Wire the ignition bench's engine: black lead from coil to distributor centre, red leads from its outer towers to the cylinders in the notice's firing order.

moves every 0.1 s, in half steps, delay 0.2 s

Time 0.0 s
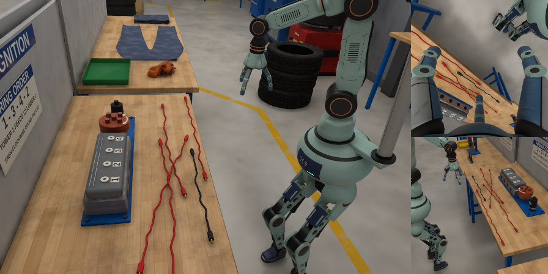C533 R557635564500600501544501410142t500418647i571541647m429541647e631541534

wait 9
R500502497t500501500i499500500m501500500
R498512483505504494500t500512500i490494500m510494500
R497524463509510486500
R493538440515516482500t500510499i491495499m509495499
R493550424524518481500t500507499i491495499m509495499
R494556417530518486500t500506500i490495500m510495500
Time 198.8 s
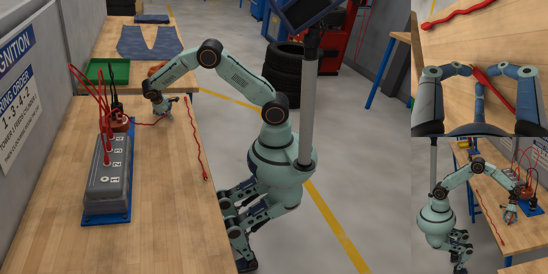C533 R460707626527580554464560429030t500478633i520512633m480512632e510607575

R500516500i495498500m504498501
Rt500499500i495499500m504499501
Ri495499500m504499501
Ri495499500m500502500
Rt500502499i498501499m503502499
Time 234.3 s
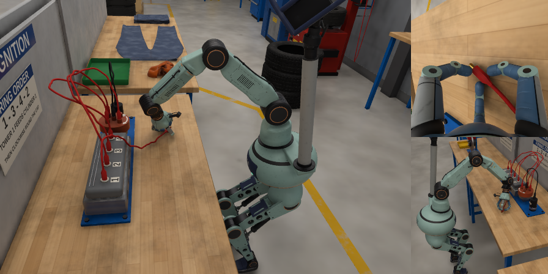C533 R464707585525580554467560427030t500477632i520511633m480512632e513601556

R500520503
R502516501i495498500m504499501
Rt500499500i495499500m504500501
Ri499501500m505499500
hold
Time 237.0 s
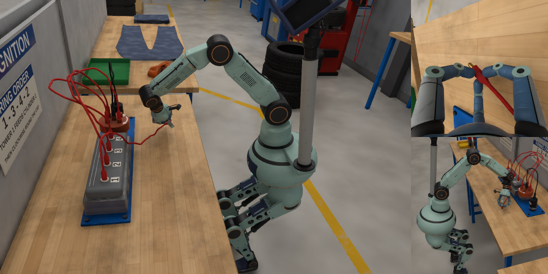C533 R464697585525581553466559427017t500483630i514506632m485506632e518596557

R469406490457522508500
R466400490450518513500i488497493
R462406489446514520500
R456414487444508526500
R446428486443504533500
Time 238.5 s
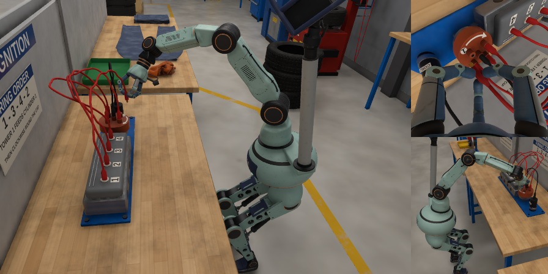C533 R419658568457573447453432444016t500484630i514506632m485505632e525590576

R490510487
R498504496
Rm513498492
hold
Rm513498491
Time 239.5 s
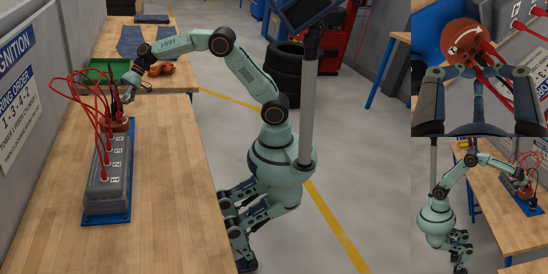C533 R413662562455572447454430445016t500484630i514506632m486506632e521593574

R501502498t500500501
R504510498t500499501
R507518501
R507520501
R506516499
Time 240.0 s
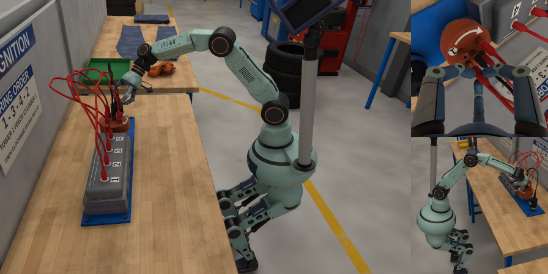C533 R414663562455572447454430445016t500483631i514507632m485506632e521593574

R503510500
hold
hold
hold
R494506498
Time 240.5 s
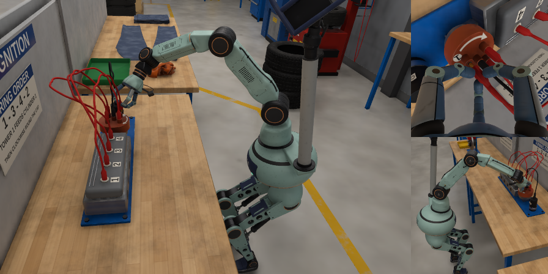C533 R415666562455572447454430445017t500483631i514507632m485506632e521593574

R488512495
R491508495
hold
hold
hold
hold
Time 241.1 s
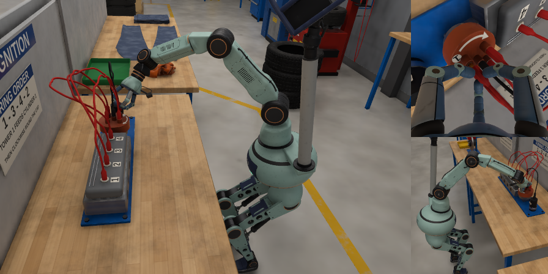C533 R413668561455572447454430445017t500483631i514507632m485506632e520595574

R502504501
R503506503m514498491
R503510503
R503514503t500504497i490496494m511496494
R503516503m510495494
R502518501
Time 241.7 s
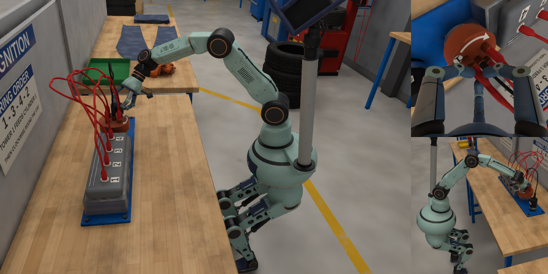C533 R414669562454571447454430445017t500483631i514507632m486507632e520595574

R500516500
Ri489496494
hold
hold
R500500500500500500500
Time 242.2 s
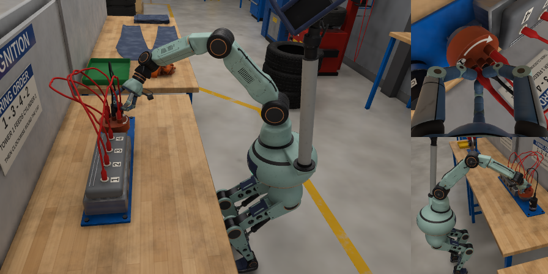C533 R414671562454571447454430445014t500486628i515506631m485507631e520595574

hold
hold
Rm511497494
hold
hold
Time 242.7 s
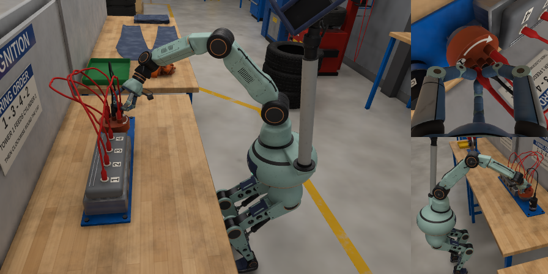C533 R414671562454571447454430445014t500486628i514505631m485506631e520595574

hold
R500494500i493498496m507498496
R497484500i498499499m502499499
R497474500t500498500i501501500m499501500
R498470499501500498500t500496500i503503500m497503500
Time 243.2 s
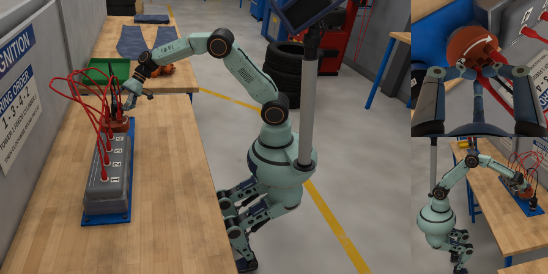C533 R414670562455572447454430445014t500486628i515505632m485505632e520595574

R500480500i504504500m496503500
Rt500496501i504504500m496503500
Rt500496503i503504501m498503501
Rt500496503m499503501
hold
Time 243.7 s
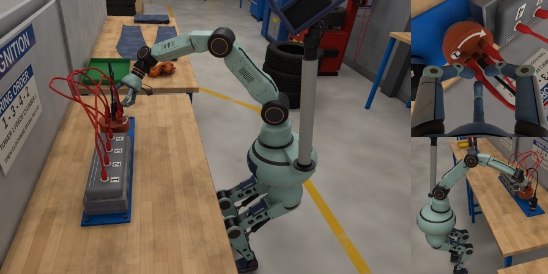C533 R413665562455572447453431445024t500481629i519508632m481508632e521594574

Rt500498501i500501500
Rt500499501i500501500
hold
hold
hold
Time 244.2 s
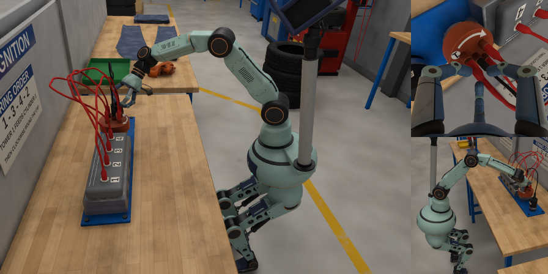C533 R414665562455572447453431445029t500477632i520511632m481511632e521594574

hold
hold
Rt500505500i496498500m504498500
hold
Rt500505500i496498500m504498500
Rt500504500i496498500m504498500
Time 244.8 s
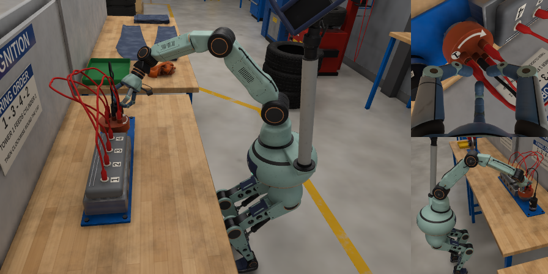C533 R414665562455572447453431445025t500480633i518510633m482510633e521594574

Rt500503500i496498500m504498500
Rt500503500i496497500m504498500
Rt500504500i496497500m504497500
Rt500504500i496497500m504497500
Rt500504500i495498500m504497500
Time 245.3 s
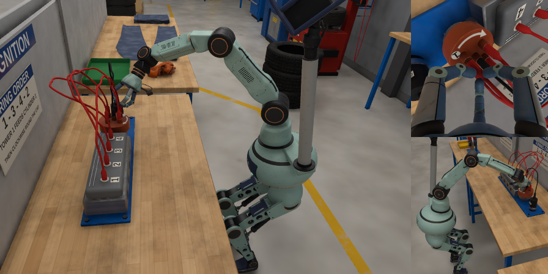C533 R414665562455572447453431445013t500485633i512507633m488507633e521594574

Rt500501498i496498497m504498497
Rt500504496i492496493m508496493
R498502499t500506495i488493489m512494489
Rt500505497i488494490
Ri489495492m511495492
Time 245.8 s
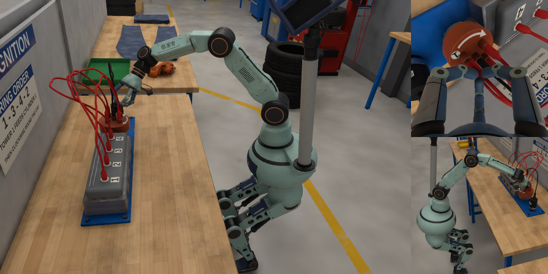C533 R414665562455572447453431445008t500489630i511506633m489505633e521594574

hold
hold
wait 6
R500508500t500502499i487496491m513496491
R500512500t500504498i485494488m516494488
R502516501i484494488
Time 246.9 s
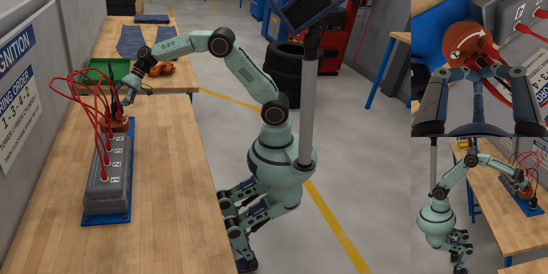C533 R413665562455572447453431445005t500493628i511503632m489503632e521594574

R500522503
R499526502
R499530502
R500534500
R498538499500502497500
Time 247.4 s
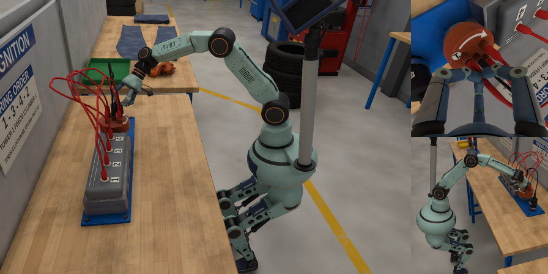C533 R414666562454572447454430445004t500495627i512505632m489505632e520594574

R500536500
R500538500m517490487
R500538500
Rt500498502
Ri483488487
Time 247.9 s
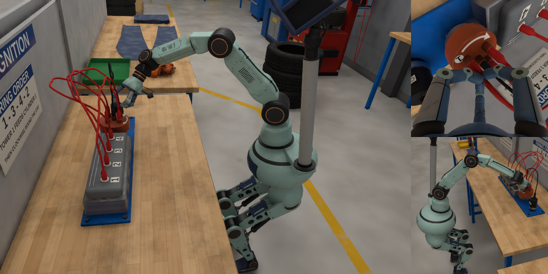C533 R414669562453571447454430446006t500498624i512509632m487509633e520594574

hold
hold
R500522500t500498503m518488486
R500514500t500492506i490492492m511492491
R500506500t500481509i503499497m498500497
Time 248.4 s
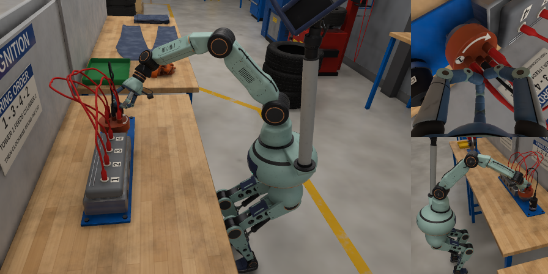C533 R414669562453571447454430446007t500498624i512510633m486509633e520595574

R503496505t500474510i513505500m488506499
R516490521t500474509i515507500m486507500
R530480538t500487502m489506501
R541468550t500496499i505503500
R548458555m499501500
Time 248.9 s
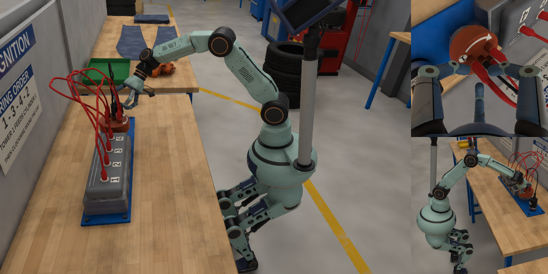C533 R416667565455572447453431446040t500471634i524514632m476514632e521593575

R551454561t500501499
R553454565500498500500
R554456566
R554460563
R544468553
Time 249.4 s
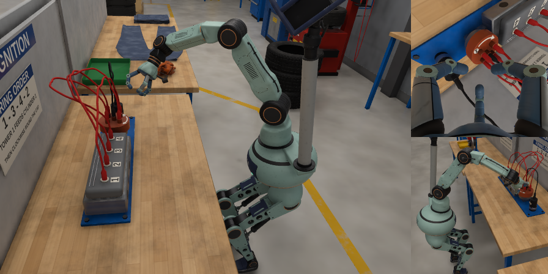C533 R430656581455572447453430446045t500470633i526515632m474516632e531586578

R533474541
R516488521
R503496505
R500500500
hold
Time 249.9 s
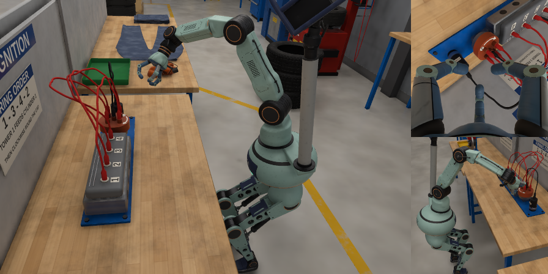C533 R439649592455572447453430445045t500470633i526515632m474516632e537582581

hold
hold
hold
hold
hold
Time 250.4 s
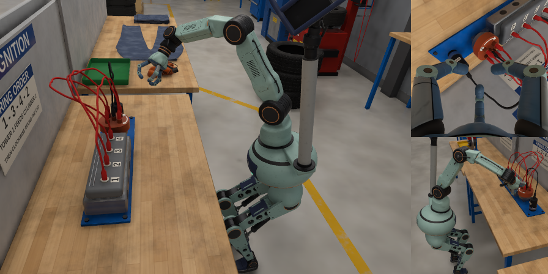C533 R439649592455572447453431445045t500470633i526515632m474516632e537582581

hold
hold
hold
hold
hold
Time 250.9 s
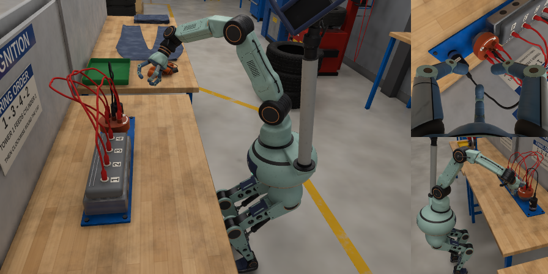C533 R439649592455572447453431445045t500470633i526515632m474516632e537582581

done
